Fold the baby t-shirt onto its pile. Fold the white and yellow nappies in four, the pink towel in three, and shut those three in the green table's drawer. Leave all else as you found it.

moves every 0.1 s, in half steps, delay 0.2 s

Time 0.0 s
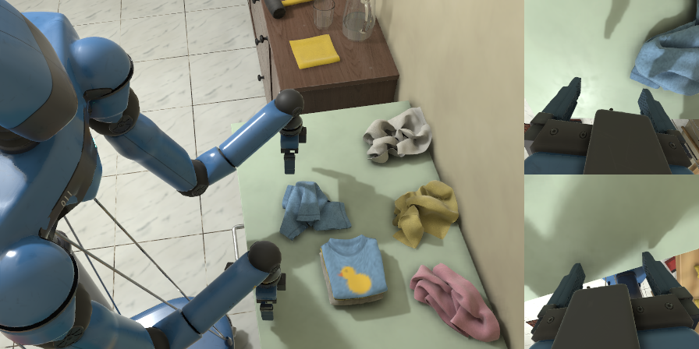C554 R491838396500600500495500400094e428793348 L508824499500600500495500400094e443790460

hold
E490499
E466495
E433490
E401485
E379482
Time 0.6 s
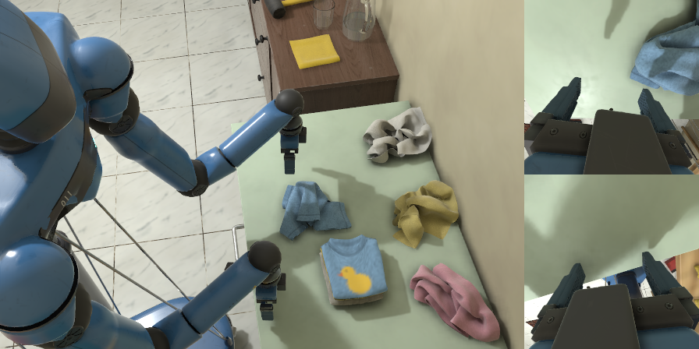C554 R491838396500600500495500400094e428793348 L508824499500600500495500400094e443790460

E373481
E383483
E408487
E444492
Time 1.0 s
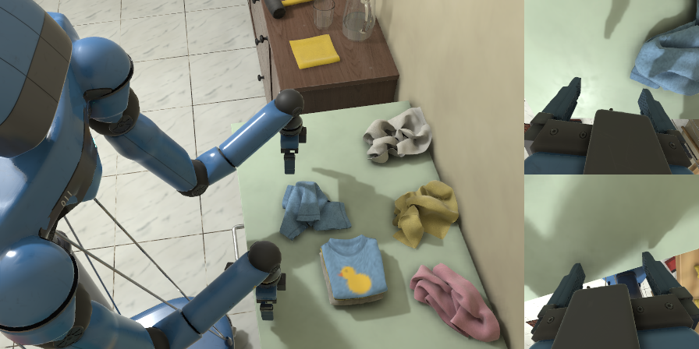C554 R491838396500600500495500400094e428793348 L508824499500600500495500400094e443790460

hold
hold
hold
hold
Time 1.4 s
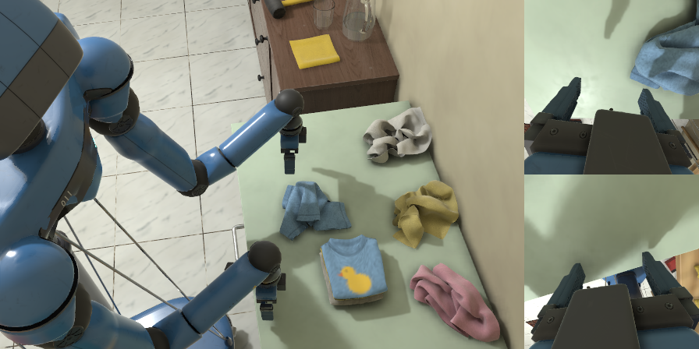C554 R491838396500600500495500400094e428793348 L508824499500600500495500400094e443790460

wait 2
R500498500 L500498500
R500490500e500490500 L500490500e500490500
R500474500e500474500 L500474500e500474500
R500458500e500462500 L500458500e500462500
R500450500e501458502 L498450501e503458501
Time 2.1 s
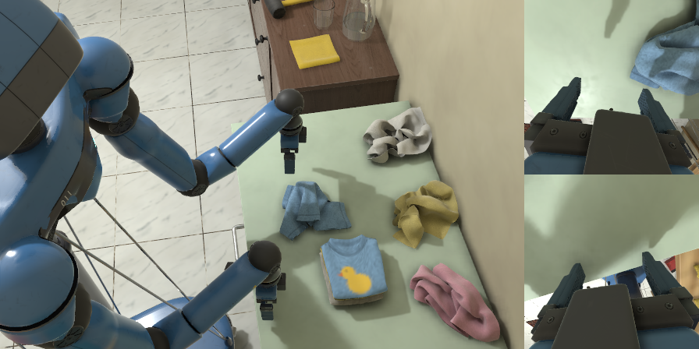C554 R491837396500600500495500400094e428790348 L508822499500600500495500400094e443787460

R500450500e500458500 L498450501e503458501
R500456500e500460500 L499456498e500458500
R500460500e500460500 L499460498e500460500
R500470500e497460499 L500470500e497462499
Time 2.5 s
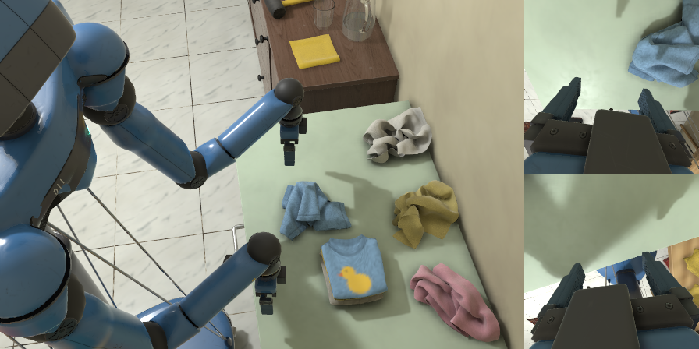C554 R491827396500600500495500400094e428784349 L508812499500600500495500400094e443780460

R498484501e497472499 L500484500e497472499
hold
hold
hold
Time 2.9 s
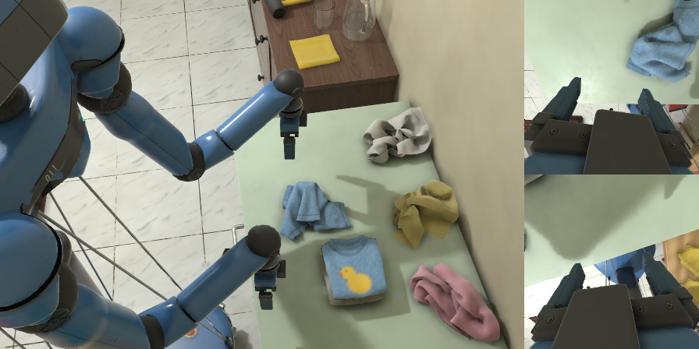C554 R491821396500600500495500400094e428776349 L508806499500600500495500400094e443772460

hold
hold
B500504501
B501511504
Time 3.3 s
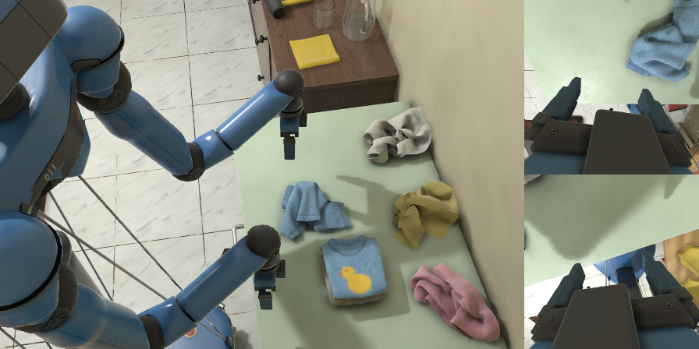C554 R491821396500600500495500400094e428776348 L508806499500600500495500400094e443773460

B503520507
B504529509
B505538512
R502500506 B505544515
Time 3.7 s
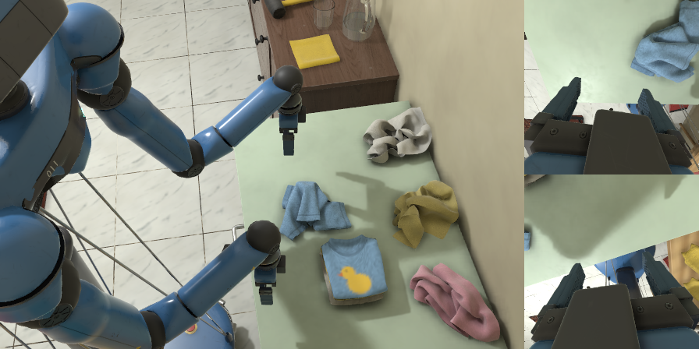C554 R491821401500600501496501400094e429776353 L507805503500600501496501400094e443773465

B506550516
B506553517
B506556518
B506557519
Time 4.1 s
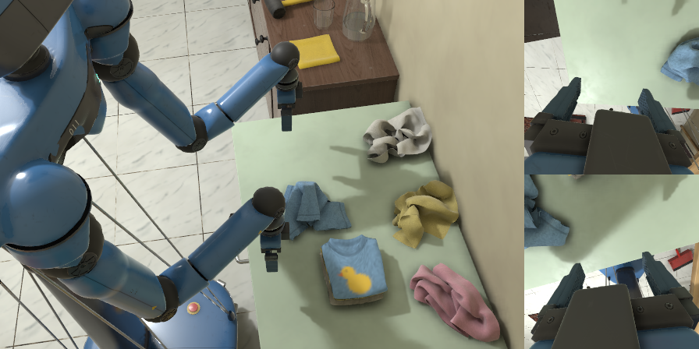C554 R494821428500600500501500400094e435776380 L505806532500600500501500400094e442773492

B506556519
B506554518
B506551517
B506545515
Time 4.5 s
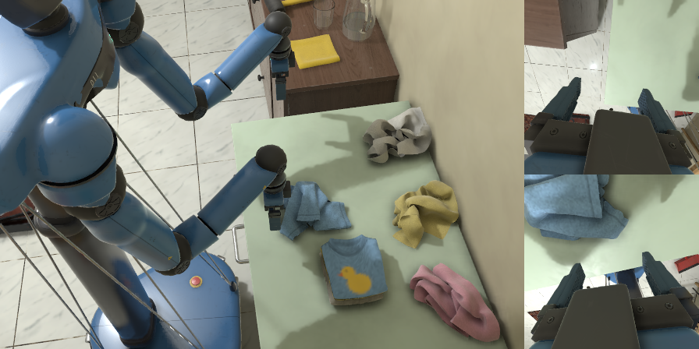C554 R496821459500600500507500400094e439776407 L500806563500600500507500400094e440773519

B505538513
B504531510
B502523508
B501514505
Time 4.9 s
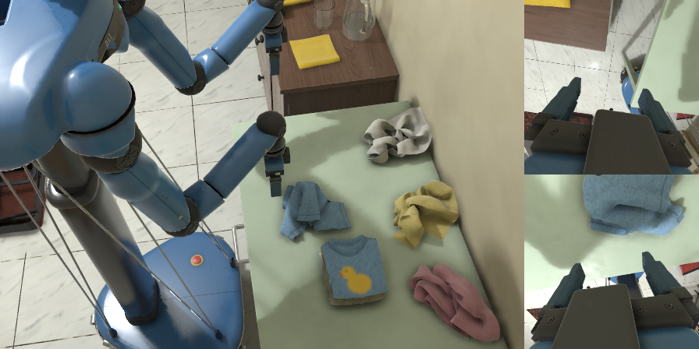C554 R496821482500600500511500401094e441776427 L496806587500600500511500401094e438773539

hold
hold
hold
hold
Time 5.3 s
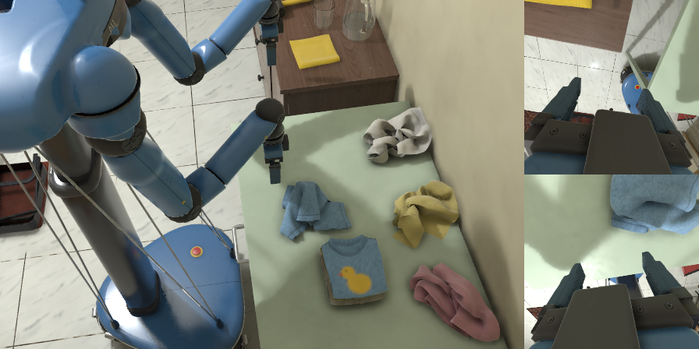C554 R495821489500600500512500401094e441776430 L494806593500600500512500401094e437773542

hold
hold
hold
hold
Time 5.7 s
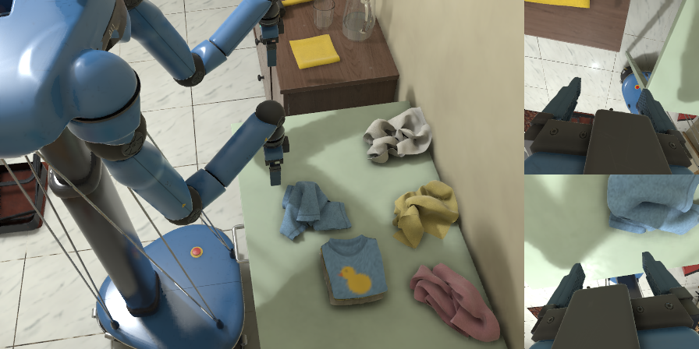C554 R495821488500600500512500401094e441776430 L494806592500600500512500401094e437773542

hold
hold
E503500
E519500
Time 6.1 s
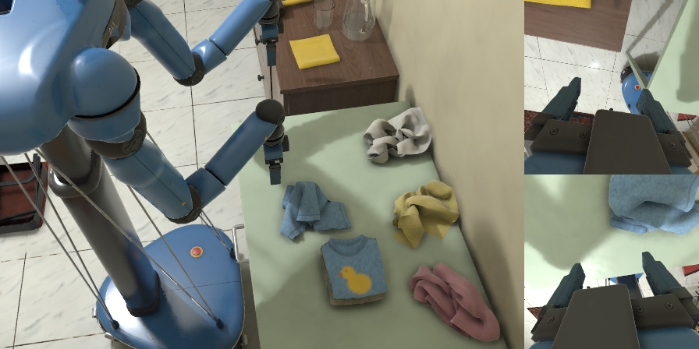C554 R495821488500600500512500401094e441776430 L494806592500600500512500401094e437773542

E543500
E559500
E555500
hold
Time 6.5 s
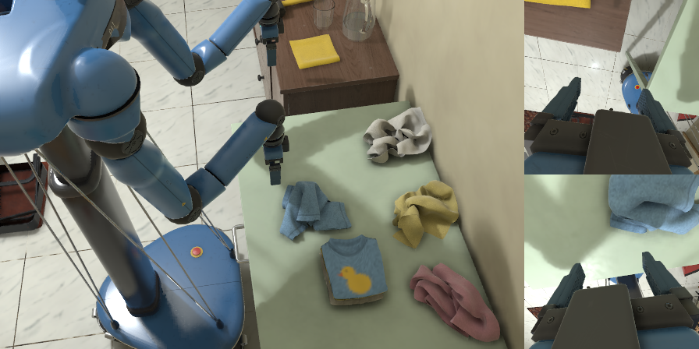C554 R495821488500600500512500401094e441776430 L494806592500600500512500401094e437773542

hold
hold
hold
hold
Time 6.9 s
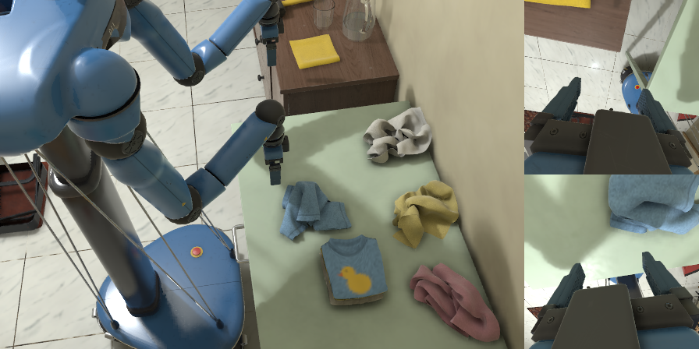C554 R495821488500600500512500401094e441776430 L494806592500600500512500401094e437773542

hold
hold
R513500490500500500497 L502504472500504500497
R527502479500500500492 L503508442500506500492
R534502472 L504510426500508498500
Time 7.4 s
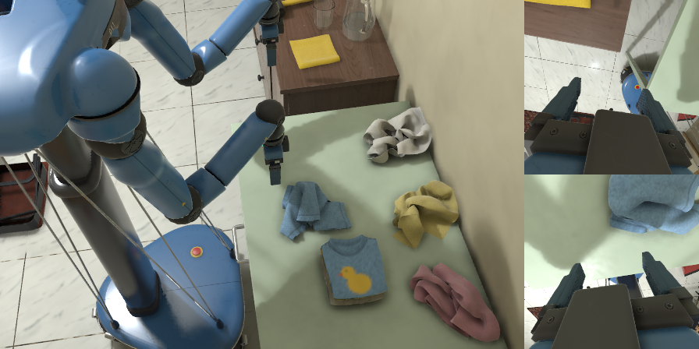C554 R495821488500600500512500401094e441776430 L494806592500600500512500401094e437773542

R536502470500500500495 L502510422500508498487
R540502469 L503508416500510500500
R543502465500500500495 L501508411500510500482
R545504463 L502508409500510500500
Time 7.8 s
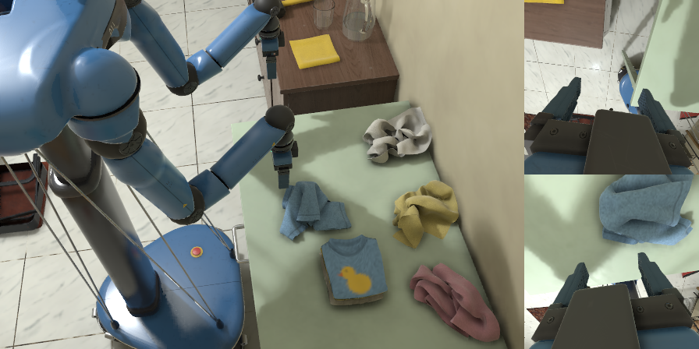C554 R502822483500600500512500401081e443775430 L495808577501600500507500400094e432775535

R545504463500500500495 L502508407498512500485
R547502464 L502508404498512500500
R547502464500500498494 L503506402498512502495
R547502462 L503506402498512502500
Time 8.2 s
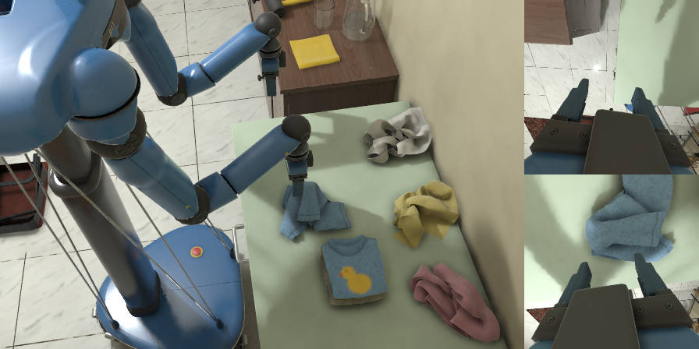C554 R513823474499600500513501401071e449774429 L495810555501600501497501400071e424777526

R547502462498500500495 L503508402498510500495
R547502466 L503510402500510500500
R545504467500500500496 L505512402500510500496
R545504467 L504514404498510500500
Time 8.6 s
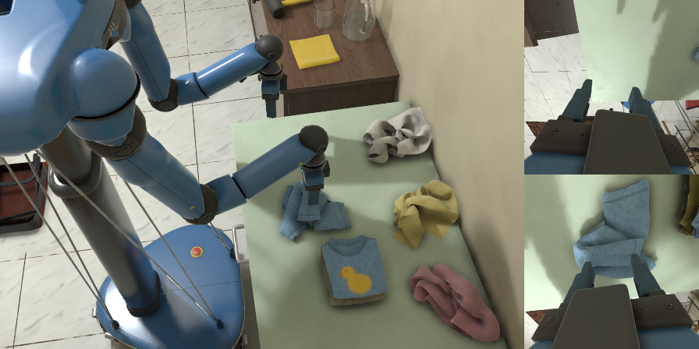C554 R524823465500600500513500401060e454773429 L496812533500600501489501401061e420778523

R540504469500500498497 L504512406498510500496
R538504473 L504514410498508500500
R535506476 L505514414498506500500
R531506482 L507516418498506500500
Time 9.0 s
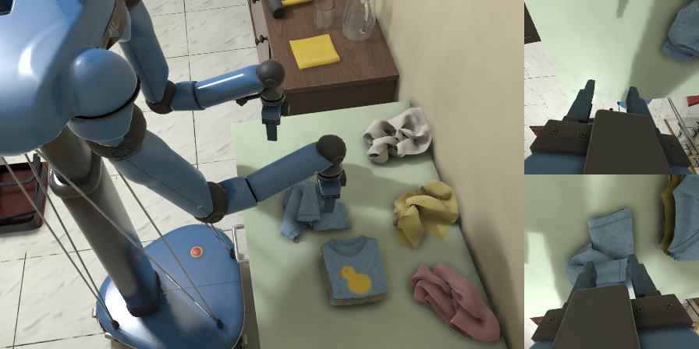C554 R533824459500600501513501401053e460771428 L497815512500600501481501402053e420778521

R526506485498500500497 L508516422498506500497
R523506491 L507518430
R519508494 L508520435
R512514498 L508526440
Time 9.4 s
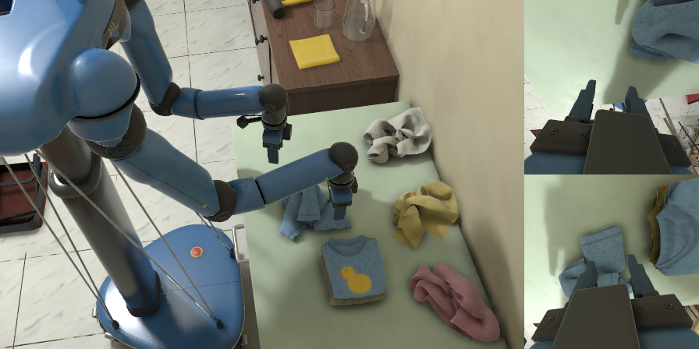C554 R539826455500600500513500401050e464769428 L498818496500600501477501403050e423778519

R510518501 L507536444
R508526501 L507546448
R508530501 L506550452
R506528501 L505548460
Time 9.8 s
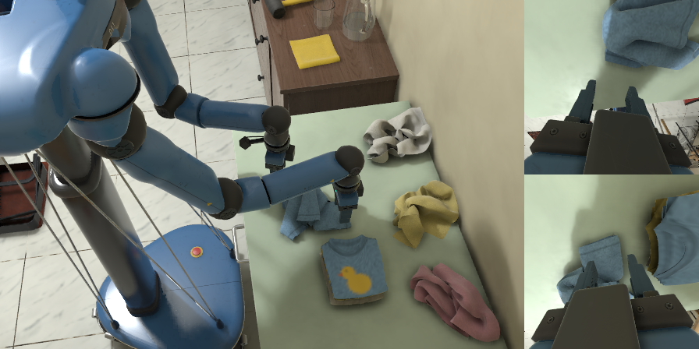C554 R542829454500600500513500401050e467768429 L499824483500600500477501403050e427777516

R504522501 L506538469
R502512500 L502522482
hold
L498500500500502500500
